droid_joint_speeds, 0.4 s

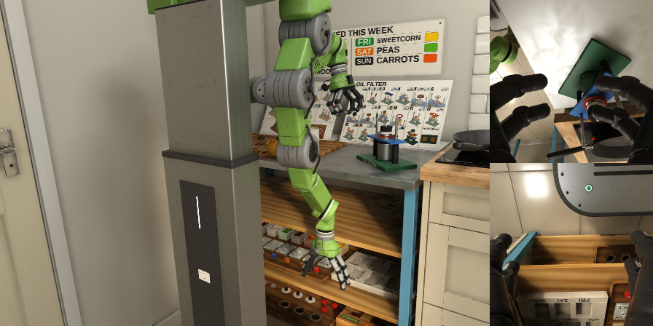R joints -7 -37 39 45 14 -54 -69, 211 -181 514, 0 0 -100, 0 100 0, 126, tips 18 -74 147, 18 74 147, -18 74 147, -18 -74 147. L joints -35 9 72 42 81 -153 -86, 458 -141 1036, -5 -27 -96, 97 -22 1, 46, tips 18 31 130, 18 -31 130, -18 -31 131, -18 31 130. Torso joints 718. Base. Camera -861 -775 1247, 73 63 -25, 64 -76 -6

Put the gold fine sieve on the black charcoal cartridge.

[0.00, 0.00, 0.00, 0.00, 0.00, 0.00, 0.00, 0.00, 0.000, 0.000, 0.000, 0.000, 0.000, 0.000, 0.000, 0.000, 0.000, 0.000, 0.000, 0.000, 0.36, -0.82, 0.10, 0.64, -0.02, 0.05, -0.36, 0.63, 0.000, 0.000, 0.000, 0.000, 0.000, 0.000, 0.000, 0.000, 0.000, 0.000, 0.000, 0.000, 0.000, 0.000, 0.000, 0.000]
